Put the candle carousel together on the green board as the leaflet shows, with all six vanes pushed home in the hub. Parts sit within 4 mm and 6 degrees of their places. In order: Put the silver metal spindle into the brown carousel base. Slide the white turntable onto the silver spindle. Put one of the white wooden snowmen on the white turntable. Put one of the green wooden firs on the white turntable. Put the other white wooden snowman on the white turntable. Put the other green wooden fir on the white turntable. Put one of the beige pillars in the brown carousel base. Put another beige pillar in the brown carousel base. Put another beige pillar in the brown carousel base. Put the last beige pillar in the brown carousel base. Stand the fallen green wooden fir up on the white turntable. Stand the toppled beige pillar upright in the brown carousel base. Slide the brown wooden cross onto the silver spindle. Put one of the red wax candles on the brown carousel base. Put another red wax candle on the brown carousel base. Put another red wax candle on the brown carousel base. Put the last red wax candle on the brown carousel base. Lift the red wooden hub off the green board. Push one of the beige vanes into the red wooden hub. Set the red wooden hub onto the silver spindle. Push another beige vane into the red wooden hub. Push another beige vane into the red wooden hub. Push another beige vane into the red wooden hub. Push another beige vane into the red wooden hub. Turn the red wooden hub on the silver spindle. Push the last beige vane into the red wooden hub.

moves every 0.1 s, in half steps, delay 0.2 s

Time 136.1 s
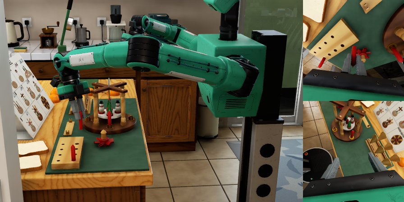C518 R472602717472576442404475513080e538587823 L436631608526594479563500577012e495562564

L498498626500432502500e474514578
L500500621500434502500e479516570
L505510591502450500500e487514549
L511518555502468500500
L508514523502484502500
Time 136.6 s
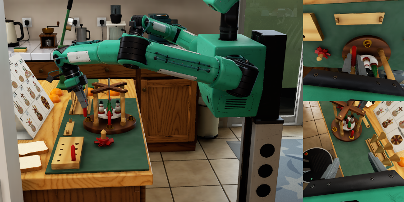C518 R472602717472576441404475513080e538587823 L435631643534594498505500600012e487565585

hold
L502498496
hold
L502498498500500500500
hold
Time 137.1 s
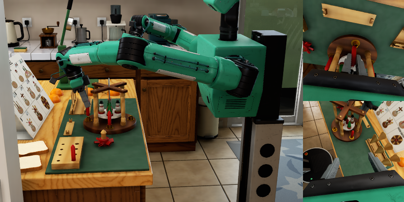C518 R472602717472576441404475513080e537587822 L436634651533594504490499599012e487566587

L504502498
L504504500
L504506502
L504508504500500502500
L504510502
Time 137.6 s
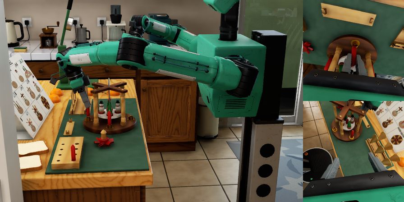C518 R472602717472576441404475513080e538587823 L436635651534594504490499599012e486567588

L502510498
L502510496
L502510498
L502510498
L504508498
